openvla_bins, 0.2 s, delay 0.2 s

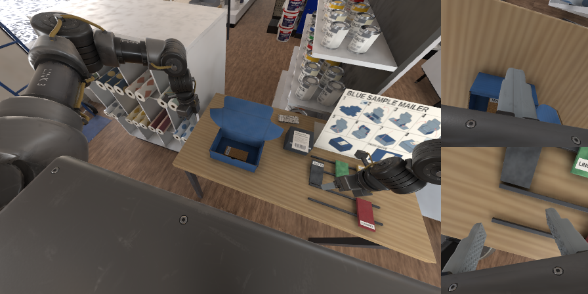R 447 151 574, -4 38 92, 99 -9 8, 75. L -128 -117 686, 5 55 84, 33 -80 50, 0. Base. Camera 684, 0 -53 -85

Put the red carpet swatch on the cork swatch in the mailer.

166 149 116 126 145 153 174 128 128 128 128 128 128 0 128 128 128
